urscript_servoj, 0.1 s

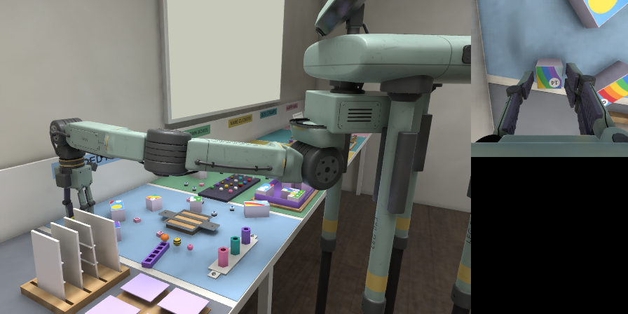R joints -17 99 96 60 79 89 71, 864 -152 51, 0 0 -100, -91 41 0, 50. Torso joints 619. Base. Camera 505 747 460, -11 -96 -26, -99 11 1
servoj([-0.2940, 1.7343, 1.6718, 1.0546, 1.3785, 1.5598, 1.2410])
rq_move(149)
set_torso([0.619])
set_base([0.000, 0.000, 0.0000])

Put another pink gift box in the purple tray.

rq_move(179)
set_base([0.000, 0.000, -0.0001])
